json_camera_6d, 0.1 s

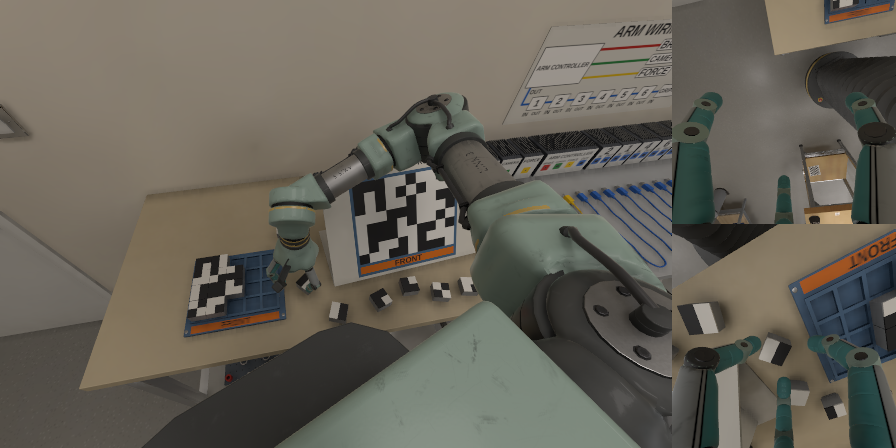R -90 126 667, -6 65 76, -70 -57 43, 60, tips 0 -38 147, 33 19 147, -33 19 147. L -498 162 205, 0 64 77, 86 -40 33, 142, tips 0 82 147, 71 -41 147, -71 -41 147. Base. Head -31 50. Camera 670, 0 -64 -77
{"right": {"position": [-0.090, 0.126, 0.667], "rotation": [-0.708, 0.511, -0.488, -0.704, -0.566, 0.428], "gripper": 0.060, "thumb": [0.000, -0.038, 0.147], "index": [0.033, 0.019, 0.147], "middle": [-0.033, 0.019, 0.147]}, "left": {"position": [-0.498, 0.162, 0.205], "rotation": [-0.516, -0.658, 0.549, 0.857, -0.396, 0.330], "gripper": 0.142, "thumb": [0.000, 0.082, 0.147], "index": [0.071, -0.041, 0.147], "middle": [-0.071, -0.041, 0.147]}, "base": [0.000, 0.000, 0.000], "head": [-0.542, 0.874]}

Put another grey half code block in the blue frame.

{"right": {"position": [-0.067, 0.128, 0.673], "rotation": [-0.639, 0.585, -0.500, -0.769, -0.497, 0.402], "gripper": 0.061, "thumb": [0.000, -0.038, 0.147], "index": [0.033, 0.019, 0.147], "middle": [-0.033, 0.019, 0.147]}, "left": {"position": [-0.498, 0.162, 0.205], "rotation": [-0.516, -0.659, 0.548, 0.857, -0.396, 0.330], "gripper": 0.142, "thumb": [0.000, 0.082, 0.147], "index": [0.071, -0.041, 0.147], "middle": [-0.071, -0.041, 0.147]}, "base": [0.000, 0.000, 0.000], "head": [-0.542, 0.874]}
